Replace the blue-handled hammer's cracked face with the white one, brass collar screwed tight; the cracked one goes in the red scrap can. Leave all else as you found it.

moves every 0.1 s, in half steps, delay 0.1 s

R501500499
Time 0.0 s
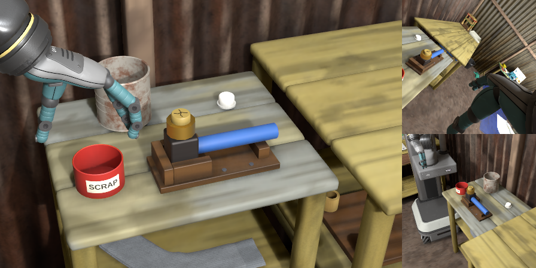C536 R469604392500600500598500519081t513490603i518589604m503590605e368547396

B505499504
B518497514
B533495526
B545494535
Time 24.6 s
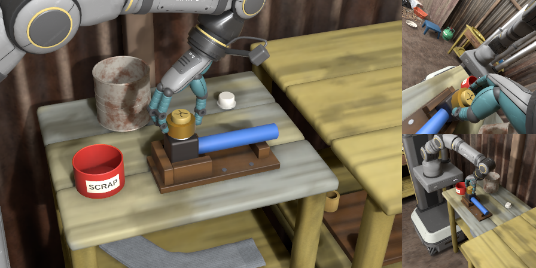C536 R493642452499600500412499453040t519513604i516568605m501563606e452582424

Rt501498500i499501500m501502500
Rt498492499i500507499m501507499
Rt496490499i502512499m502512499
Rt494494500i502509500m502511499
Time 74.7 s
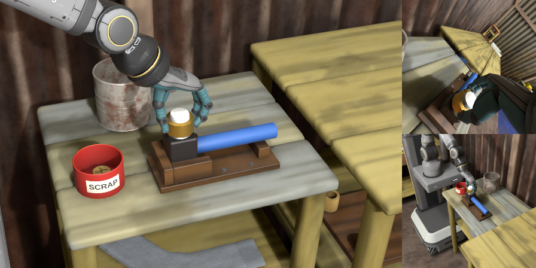C536 R493642452499600499594501534037t508513604i520563605m507563605e411555407

R499502501501584499500
R499502501500610500500
R500502503500632500500
R500502503500644497500
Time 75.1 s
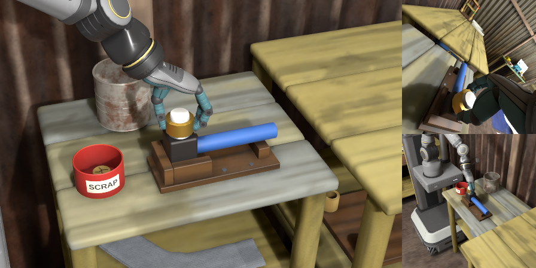C536 R493642452499600500600501499037t508513604i520563605m507563605e414556410

R500502503500650497500
R500504503500652497500
R498504504499652499500
R498504504500652500500
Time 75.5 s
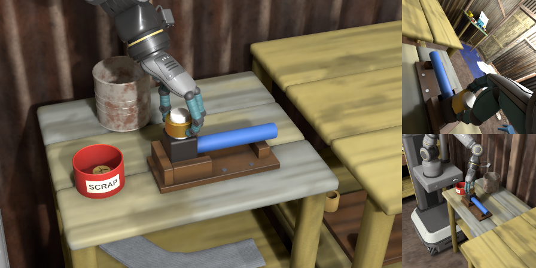C536 R493642451500600500564500423037t508513604i520562605m507563605e424561421

R498502504500652500500
R498504504500652500500
R501504504500652500500
R501504504500652500500
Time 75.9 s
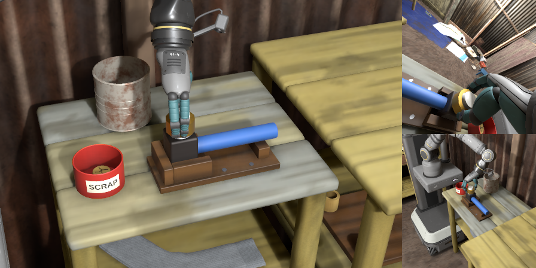C536 R493642451500600500488500401037t509513604i520563605m507563605e436571431

R503504503499636501500e554558510
R501504501500614503500e526546525
R501502501501582501500e505534534
hold
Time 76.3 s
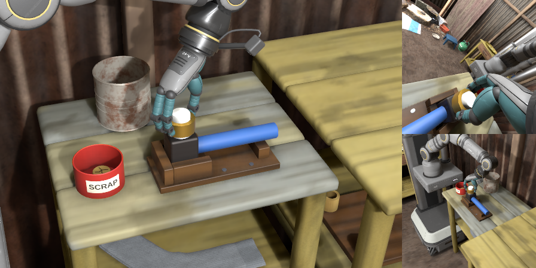C536 R493643452500600500423500436037t510513604i520563605m507563605e445580434

hold
R503502500
hold
hold
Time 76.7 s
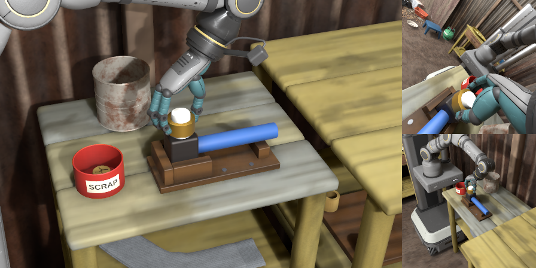C536 R493643452500600500412500452037t511513604i520563605m508563605e444583437

Rt508544482i498477493m497476490
R504500499t504522496i499489498m498488497
R506498500t500499500i499500500m501500500
Ri499501500m501501500
Rt500499500i499502500m501502500
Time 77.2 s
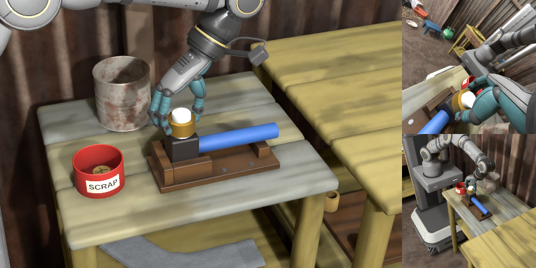C536 R493642452500600500412500452039t511512604i521564605m507563606e444583437

Rt500498500i499501500m500501500
R503498497500500500500t500497500i499502500m500502500
R501498499500488500500t501493500i500508500m500508500
R501500499500470500500t502493499i500513499m499512499
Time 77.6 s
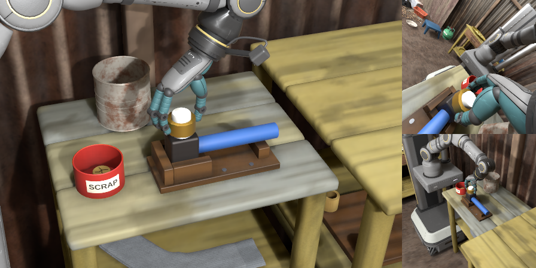C536 R494642452500600500412500452046t510509604i520567605m507567606e444583437

R500500500500434500500t502496500i500508500m498509499
R500500500500398500500t501499500i500501500m498502500
R500498500500374500500t501501500i500496500m499497500
R500498500499360499500
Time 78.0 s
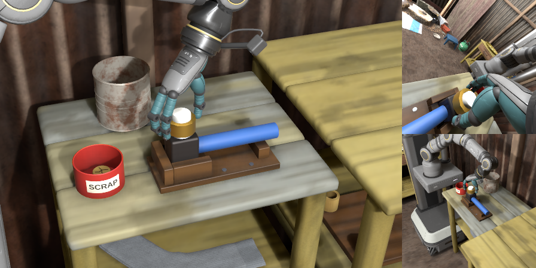C536 R494643452500600501435500424060t512504604i520576605m505576605e441581439

R501498499499356499500
R501498499499354499500
R500498500499354501500
R500498500499354501500
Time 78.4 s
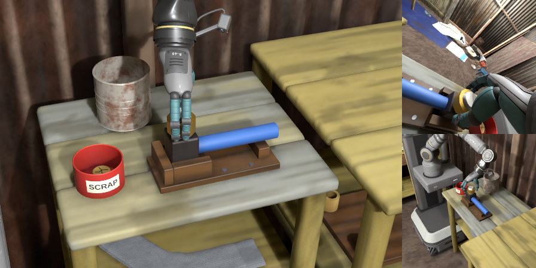C536 R494642452500600500507500400056t513505604i520573605m505574605e430571437

R499498501500354500500
R499500501500354500500
R497500500500354500500
R497500500500356500500
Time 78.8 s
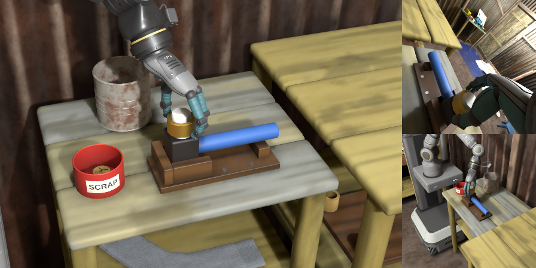C536 R494642452500600500576500435056t513505604i520573605m505574605e419561425

R497500500500368500500
R497500500501380499500
R499500501501394499500
R500498500501410499500
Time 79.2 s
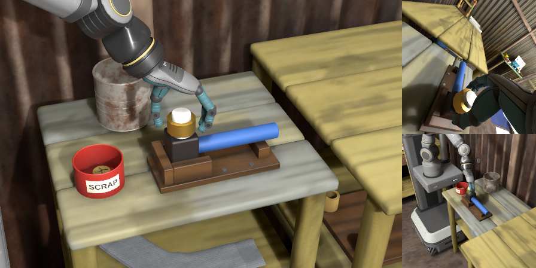C536 R493643452499600500600501501056t513505604i520573605m505574605e412556412

R504496499500422497500
R506496497500430497500
R506496497500434497500
R504498499501432499500
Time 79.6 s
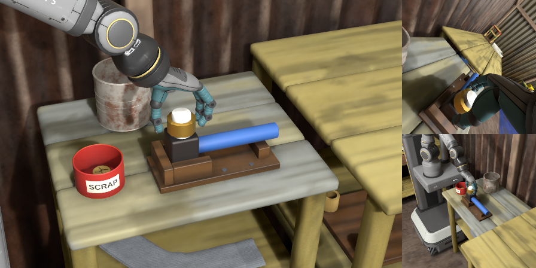C536 R493643452499600500592501539056t513505604i520573605m505574605e411555408

R503498500501424499500
R503498503503414497500
R503496503503404497500
R504496504504386499500
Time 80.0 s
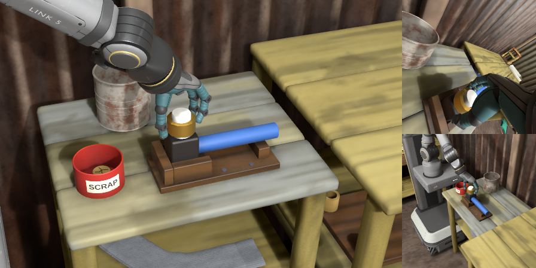C536 R493643451499600499566502575056t513505604i520573605m505574605e414556408

R503496503503370500500
R503498500503360500500
R501498499503356500500
R500500497503354500500
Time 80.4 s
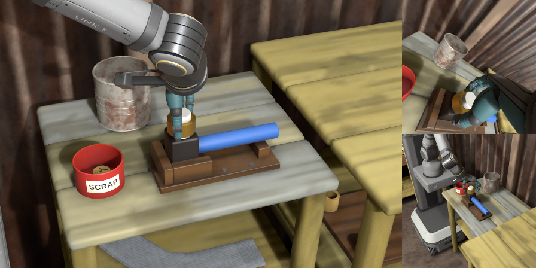C536 R494642452500600499503501600056t513505604i520573605m505574605e426559412

R499500499501354501500
R499500499501354501500
R500500497500354503500
R500500497500356503500e560570548
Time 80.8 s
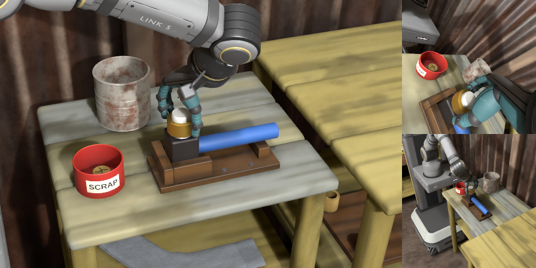C536 R494642452501600500430501571056t513505604i520573605m505574605e441569417

R501500499499356501500
R500498500500356500500
R500498500500364500500
R500498500500384503500e512524516
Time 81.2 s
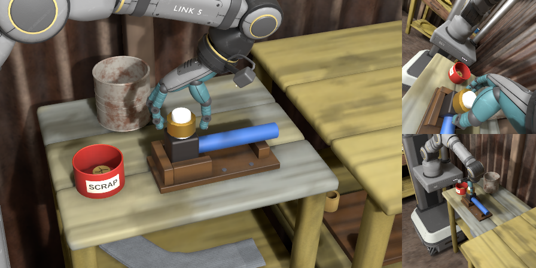C536 R494642452501600500400501500056t513505604i520573605m505574605e449579424

R500498500499412501500e517514489
R501498499500446500500
hold
hold
